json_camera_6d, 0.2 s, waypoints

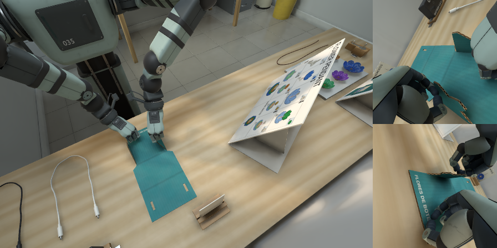R -215 53 716, 6 58 82, 88 36 -32, 0, tips 15 31 90, 15 47 91, 6 36 62, -8 34 56. L -110 47 662, 5 56 82, -8 -82 57, 0, tips 15 -32 89, 16 -46 90, 6 -37 56, -9 -35 50. Base. Camera 608, -5 -57 -82
{"right": {"position": [-0.215, 0.053, 0.716], "rotation": [0.475, -0.734, 0.485, 0.878, 0.358, -0.318], "gripper": 0.000, "thumb": [0.015, 0.031, 0.090], "index": [0.015, 0.047, 0.091], "middle": [0.006, 0.036, 0.062], "ring": [-0.008, 0.034, 0.056]}, "left": {"position": [-0.110, 0.047, 0.662], "rotation": [-0.995, 0.096, -0.010, -0.085, -0.820, 0.567], "gripper": 0.000, "thumb": [0.015, -0.032, 0.089], "index": [0.016, -0.046, 0.090], "middle": [0.006, -0.037, 0.056], "ring": [-0.009, -0.035, 0.050]}, "base": [0.000, 0.000, 0.000]}

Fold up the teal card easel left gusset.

{"right": {"position": [-0.216, 0.056, 0.722], "rotation": [0.475, -0.733, 0.487, 0.879, 0.363, -0.310], "gripper": 0.005, "thumb": [0.015, 0.030, 0.092], "index": [0.013, 0.057, 0.097], "middle": [0.006, 0.036, 0.062], "ring": [-0.008, 0.034, 0.055]}, "left": {"position": [-0.124, 0.060, 0.666], "rotation": [-0.998, -0.012, 0.064, 0.046, -0.826, 0.562], "gripper": 0.000, "thumb": [0.015, -0.034, 0.089], "index": [0.016, -0.044, 0.090], "middle": [0.006, -0.037, 0.060], "ring": [-0.009, -0.034, 0.054]}, "base": [0.000, 0.000, 0.000]}
